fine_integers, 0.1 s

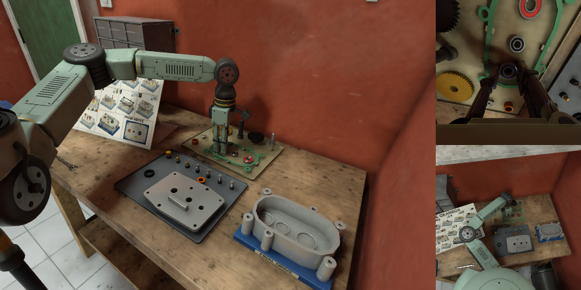R 729 181 26, 0 0 -100, -75 -67 0, 34. Base. Camera 410 -372 432, 40 74 -54, 89 -46 4
72923,18148,2608,28667,-12841,38,3410,0,0,0

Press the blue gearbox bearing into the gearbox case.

72929,18148,2613,28667,-12841,38,2582,-8,1,0
